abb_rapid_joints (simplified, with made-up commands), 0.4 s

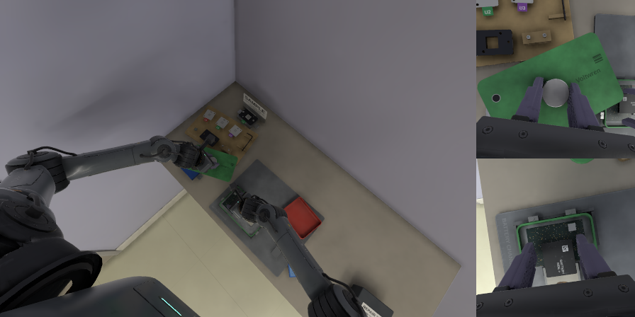R joints 30 1 -82 56 -30 -28 -152, 339 139 39, 8 41 -91, 99 -16 1, 59. L joints 1 51 -37 97 -29 -36 -118, 409 305 122, 39 -12 -91, -30 -95 -1, 37. Torso joints 756. Base. Camera 206 32 983, 30 21 -93, 57 -82 0
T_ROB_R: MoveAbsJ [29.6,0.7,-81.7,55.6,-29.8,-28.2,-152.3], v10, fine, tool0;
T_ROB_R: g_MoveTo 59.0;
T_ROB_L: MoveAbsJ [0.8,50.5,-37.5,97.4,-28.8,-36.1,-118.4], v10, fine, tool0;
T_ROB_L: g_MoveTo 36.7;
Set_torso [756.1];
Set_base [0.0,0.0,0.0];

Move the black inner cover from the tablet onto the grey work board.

T_ROB_R: MoveAbsJ [31.0,-1.6,-86.7,50.0,-27.1,-23.6,-150.2], v60, fine, tool0;
T_ROB_L: MoveAbsJ [0.7,50.7,-37.4,97.5,-28.9,-36.0,-118.3], v10, fine, tool0;
T_ROB_L: g_MoveTo 26.8;
Set_base [0.1,0.0,0.0];
